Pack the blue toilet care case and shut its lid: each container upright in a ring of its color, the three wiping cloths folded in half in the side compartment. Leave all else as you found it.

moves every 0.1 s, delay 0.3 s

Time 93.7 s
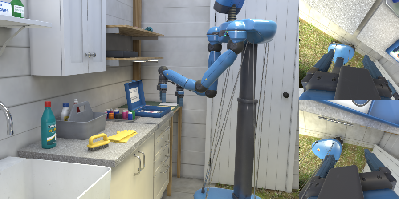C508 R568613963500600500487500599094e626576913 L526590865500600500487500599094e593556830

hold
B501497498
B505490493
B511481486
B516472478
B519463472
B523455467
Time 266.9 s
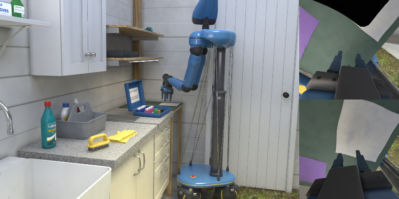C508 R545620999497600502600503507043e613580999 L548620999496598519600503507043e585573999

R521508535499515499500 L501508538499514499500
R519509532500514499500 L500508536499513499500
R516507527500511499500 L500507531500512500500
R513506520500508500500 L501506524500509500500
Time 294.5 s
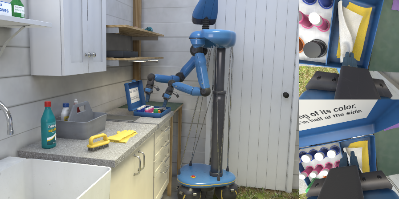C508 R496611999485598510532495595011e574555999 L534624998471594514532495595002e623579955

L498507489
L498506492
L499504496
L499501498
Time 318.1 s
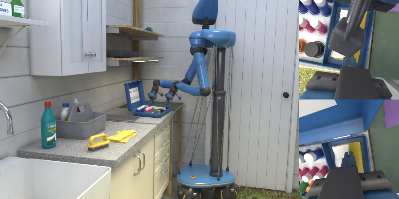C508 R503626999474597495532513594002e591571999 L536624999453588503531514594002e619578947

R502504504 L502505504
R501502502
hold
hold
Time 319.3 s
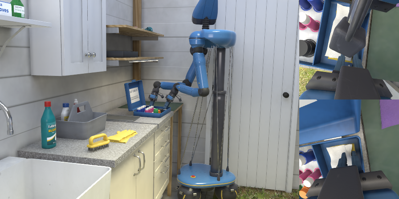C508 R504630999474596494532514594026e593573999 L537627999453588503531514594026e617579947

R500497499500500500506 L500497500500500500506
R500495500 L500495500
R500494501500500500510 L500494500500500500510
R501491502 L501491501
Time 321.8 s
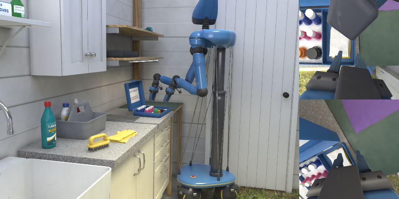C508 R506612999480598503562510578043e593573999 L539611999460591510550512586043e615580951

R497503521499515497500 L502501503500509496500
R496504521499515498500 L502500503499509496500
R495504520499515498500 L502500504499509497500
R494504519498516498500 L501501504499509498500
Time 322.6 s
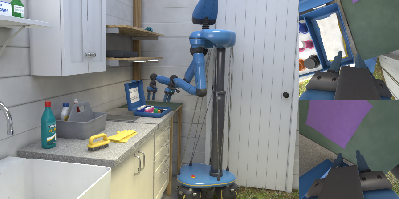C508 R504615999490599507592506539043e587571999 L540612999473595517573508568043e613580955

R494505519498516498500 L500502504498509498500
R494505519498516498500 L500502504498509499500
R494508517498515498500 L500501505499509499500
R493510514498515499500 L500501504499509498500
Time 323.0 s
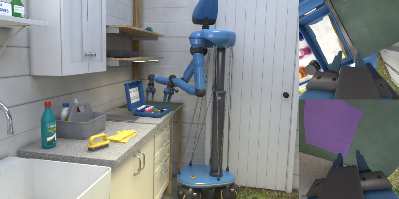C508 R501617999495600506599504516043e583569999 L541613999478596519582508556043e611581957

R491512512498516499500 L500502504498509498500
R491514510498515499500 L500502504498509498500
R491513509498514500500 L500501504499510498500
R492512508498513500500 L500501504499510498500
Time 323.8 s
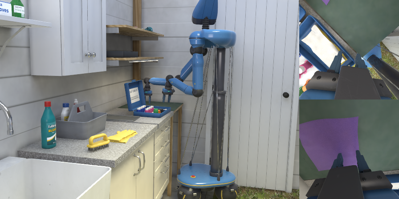C508 R495627999500600501596500473043e574563999 L541614999489598519595505530043e605582962

R501512500 L500501503499509498500
R500510500 L500501503499508499500
R500507500 L500501503499505499500
R500504500 L500500502499504499500
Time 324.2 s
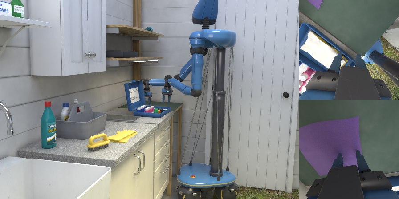C508 R494632999500600500595500470043e573562999 L541615999494598518599503516043e603582964

hold
hold
R500500499 L501500500
hold
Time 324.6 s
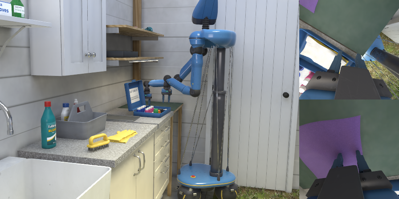C508 R494634999500600500595500470043e573562999 L540615999496598517600502510043e601582965

hold
R500501500
R500503500
hold
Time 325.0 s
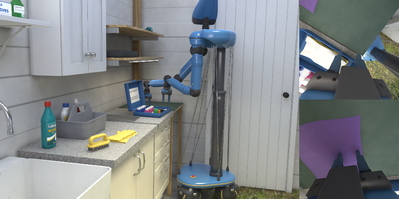C508 R494634999500600500595500470043e573562999 L541615999496598517600502510043e601582965

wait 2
R500501500
hold
R500501500
hold
R501502500
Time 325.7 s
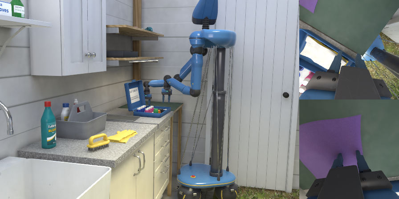C508 R494635999500600500595500470043e573561999 L541615999496598517600502510043e601582965

R503502499
R507502498
R513502497
R517502496
R520502496
R521502495
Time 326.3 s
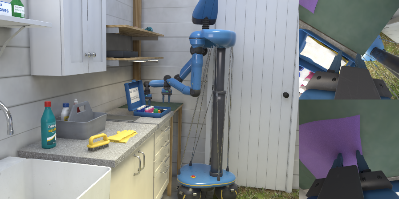C508 R496635999500600500595500470042e576564999 L541615999496598517600502510043e601582965

R522503495
R521503495
R522503495
R522503495
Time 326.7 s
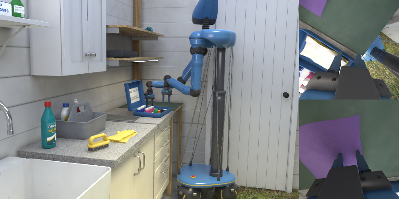C508 R503635999499600500595501470042e584570999 L541615999496598517600502510043e601582965

R523503494
R522503494
R522503495
R522503495
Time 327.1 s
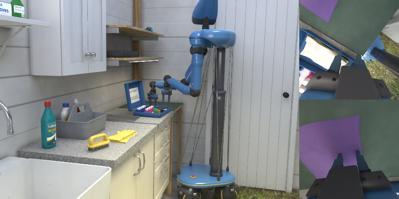C508 R513635999499600500595501470042e593574999 L541615999496598517600502510043e601582965

R521503495
R519503496
R515502497
R511502497
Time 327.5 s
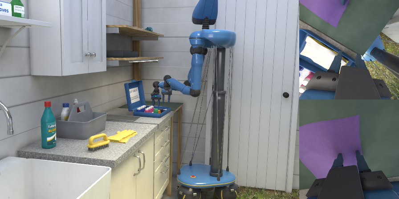C508 R521635999499600500595501470042e601577999 L541615999496598517600502510043e601582965

R507502498
hold
hold
hold
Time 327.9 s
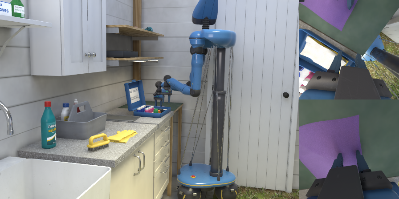C508 R525635999500600500595500470042e605578999 L541615999496598517600502510043e601582965

R502498500 L494501505500502500500
R502494501 L488502510499504500500
R499491505 L483503514498506500500
R497491509 L479504517498508499500
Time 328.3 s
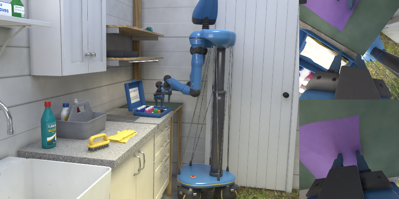C508 R525635999500600500595500470043e605578999 L540616999497598517600502508043e600582966

R495490513 L476504520498508499500
R493490517 L476504520498508500500
R492493520499500501500 L476504520497509500500
R492497522498500501500 L476505519497509499500
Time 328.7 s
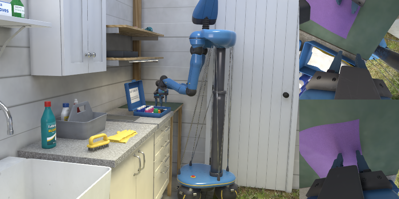C508 R525631999500600500595500470043e604578999 L531617999499599515600501497043e590581975

R491499523497500500500 L476507519498508500500
R491501523497499500500 L476509519499507501500
R491501522498499501500 L477511518499506501500
R492500519498500501500 L477513517499506500500
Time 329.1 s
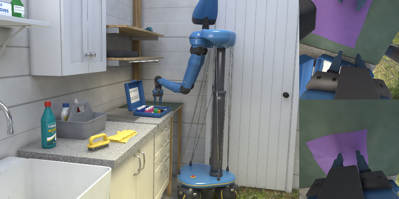C508 R521629999499600497595500470043e600577999 L520620999502599510599500484043e579577985

R495500514 L479512515499505500500
R496500510 L481510513499504501500
R498500505 L486508510499504501500
R500500501 L490506507499503501500
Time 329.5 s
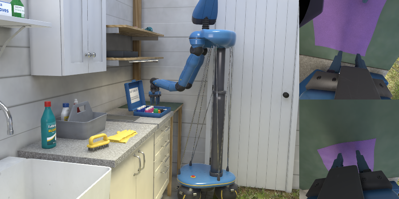C508 R518629999498600494596500471043e597575999 L510626999503600508597499475043e569571993

R501504500 L495508504
R501509500 L499510501
R500511500 L500510500
R500509500 L500509500
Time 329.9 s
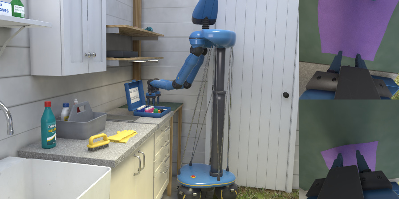C508 R517630999498600494596500471043e596575999 L505630999502600506596500471043e565568997

R500506500 L500506500
R500504500 L500504500
hold
R500500499
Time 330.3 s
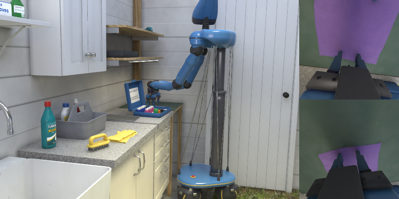C508 R517634999498600494596500471043e596575999 L505634999502600507596500471043e564567997

hold
hold
R500500500
R499501500 L500502500
R498501501 L500504500
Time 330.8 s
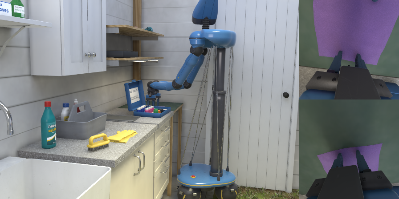C508 R517635999498600494596500471043e596575999 L505634999502600507596500471043e564567997

R498502501 L500504501
R498502500 L500504501
hold
hold
R499503500 L500503500
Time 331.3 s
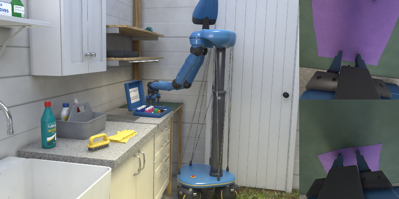C508 R517635999498600494596500471042e595575999 L505635999502600507596500471043e564567998

hold
hold
R499502500499500500497 L500503500500500500497
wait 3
R499503500 L500503500501500500497
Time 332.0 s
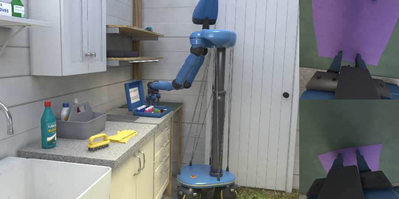C508 R517635999498600494596500470042e596575999 L505635999502600506596500471043e564567998

R499503500500499500497
L499503500500500500497
R500502500499500500497
L499504501500500500497
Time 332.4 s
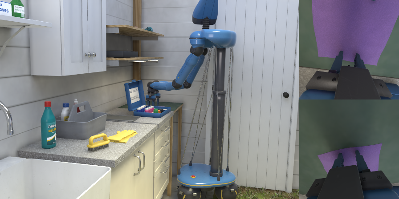C508 R516635999498600494596500471037e595575999 L506635999502600507596500471037e564567997

R499503500500500500497
L500503500500500500497
R500503500500500499497
L499503500501500500497
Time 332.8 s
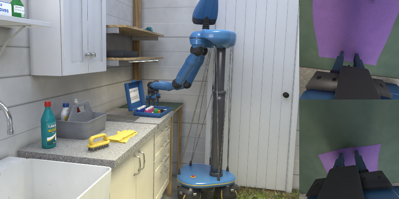C508 R516635999498600493596500471032e596575999 L505635999502600506596500471032e564567998

R500503500499500500497
L500503500500500500497
R500503500500500500497
L499503500500500500497
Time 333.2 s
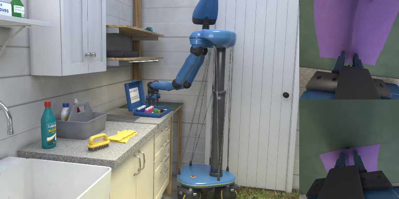C508 R516635999498600494596500471027e595575999 L505635999502600507596500471027e564567997

R500504500500500499497
L500503500500500500497
R500503500499500500497
L499503500500500500497
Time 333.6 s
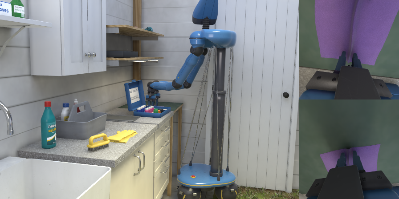C508 R516635999498600494596500471022e595575999 L505635999502600507596500471022e564567998

R501503500500500500497
L500503500500500500497
R500503500500500499497
L500503500500500500497
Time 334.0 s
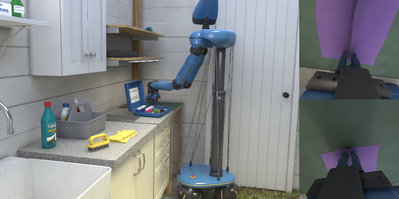C508 R516635999498600493596500471017e596575999 L505635999502600506596500471017e564567998

R500503500499500500497
L500503500500500499497
R501504500500500500497
L499503500501500500497
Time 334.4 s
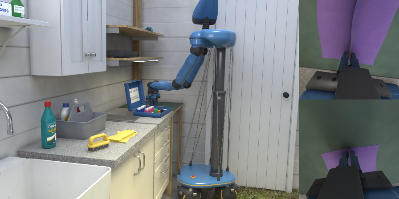C508 R516635999498600494596500471012e595575999 L505635999501600506596500471012e564567998

R500503500500500499497
L500503500500500500497
hold
R500503500499500500500
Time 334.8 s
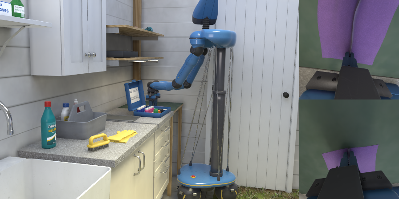C508 R516635999498600494596500471003e595575999 L505635999502600507596500471003e564567998

R500503500499500500497 L500503500500500500506
hold
hold
R499503500500500500506
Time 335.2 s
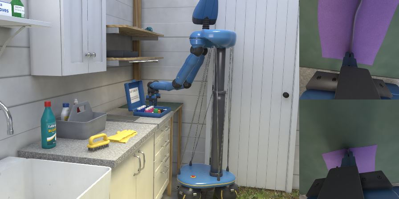C508 R517635999498600493596500471002e595575999 L505635999502600507596500471002e564567998

hold
hold
R500503500500500500492 L499503500500500499492
hold
R500499500 L500499500
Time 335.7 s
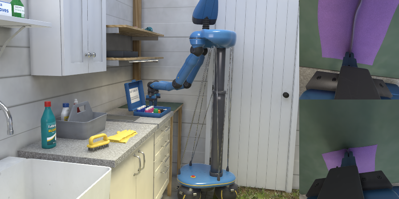C508 R517635999498600494596500471002e595575999 L505635999501600507596501471002e564567998

R501495500 L501495499
R502490500 L502490499
R503486499 L503486499500500501500
R504482499500500501500 L504482499
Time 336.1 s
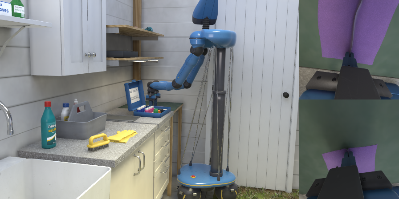C508 R517634999498600494596500471002e596575999 L505634999502600507596500471002e564567997

R505479499 L505479499501500501500
R505478499500500501500 L505478499501500502500
R504478499500500502500 L504478499500500502500
R504477499501500503500 L503477499500500503500
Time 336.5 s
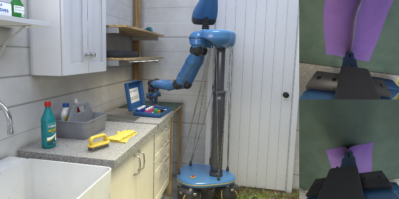C508 R518627999497600494596501471002e598576999 L507627999501600507596501471002e567569996

R504477499501500503500 L504477499501500503500
R504480499501500503500 L505480499501500503500
R503483499501500503500 L504483499500500503500
R503487499 L502487499500500502500
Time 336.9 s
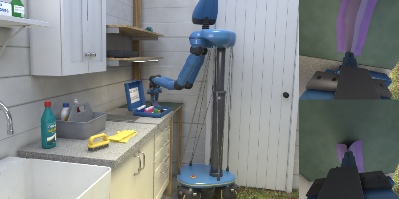C508 R520617999493600495596505471002e600577999 L508617999497600508596505471002e569571994

R502490500500500502500 L501490499501500502500
R501495500
L500499500
R500500500
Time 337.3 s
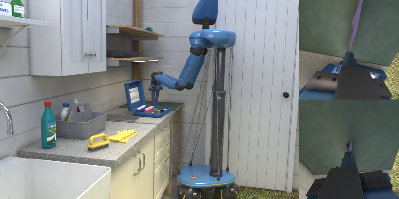C508 R521610999489599496595509471002e602577999 L510610999493599509595509471002e571572994

hold
hold
hold
hold
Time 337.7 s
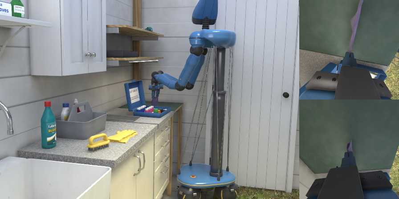C508 R521609999488599496595510471002e602577999 L510610999492599510595510471002e571572994

hold
hold
hold
hold
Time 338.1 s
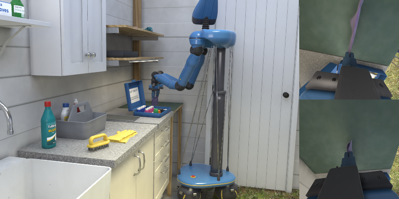C508 R521610999488599496595510471002e602577999 L510610999492599510595510471002e571572994

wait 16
R499497498501497500500 L504497497500497500500
R498495497502494501500 L507495495501494501500
R497494495502491501500 L510494493502492501500
R497493493502489501500 L512493491502489501500
R496492492502488501500 L513493490502488501500
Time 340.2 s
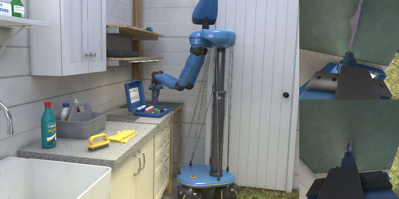C508 R521609999488599496596510474002e601577999 L511609999492599510596510474002e572573992

R495493491503487501500 L513493489503487500500
R495494489503486500500 L513494489503486500500
R495494488502486500500 L513495489502486501500
R495495487502486501500 L513496489502487501500
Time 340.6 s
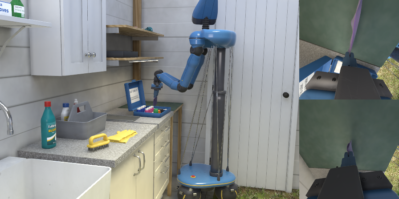C508 R519606999487599498599512491002e600576999 L516606999488599512599513491002e578576988

R495496487502487501500 L513496489502487500500
R495497486502487500500 L513496489502487500500
R495498484502486500500 L513497489503487500500
R495498483503486500500 L513498488503486500500
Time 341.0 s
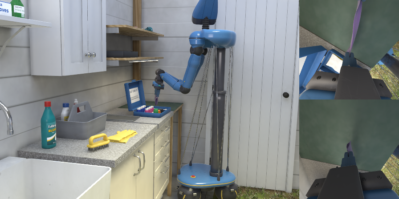C508 R517604999487599499598513513002e597576999 L522604999485598513598513513002e584578983

R495497482503487501500 L512498488502486500500
R495497481502487501500 L512498488502487500500
R495498480502486500500 L512498488503487500500
R495498478502486500500 L511498488503486501500
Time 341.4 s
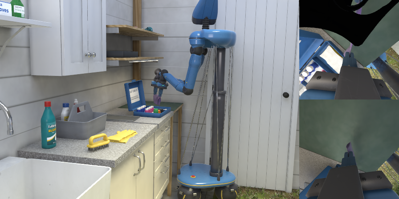C508 R514603999487599500593512534002e595575999 L527602999482597513593513534002e589580977

R495499477502487500500 L510499487502486501500
R494499477502487501500 L510500487502487500500
R494499476502486501500 L509500487502486500500
R494500473502485500500 L509499486502485500500
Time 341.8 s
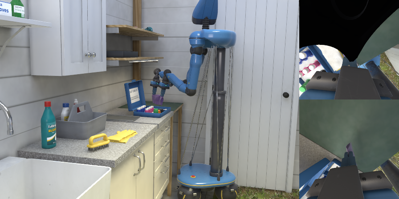C508 R511602999487599501583510555002e593574999 L533602999478597513583511555002e595581972

R494500470503485500500 L509500485502485500500
R494500468503484500500 L508500484503484500500
R493499466502483501500 L507499483503484500500
R494499465502484501500 L506500482502484500500
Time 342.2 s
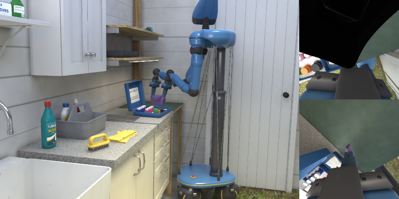C508 R509602999487599501571509570002e590572999 L536601999475596512571510570002e600582966

R494500466503486500500 L505500482502485500500
R493500467502487500500 L502499481502487501500
R493500468501489501500 L499500480502490500500
R493500470501492500500 L497501480501492500500
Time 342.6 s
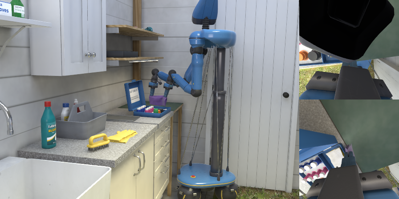C508 R505602999486599503549505587002e586569999 L539601999473596509549506587002e606582961

R492501471501494500500 L495501479500494500500
R491502472500495500500 L494502478500495500500
R491504473500496500500 L494504477500496499500
R492505474500497500500 L493505477500497499500
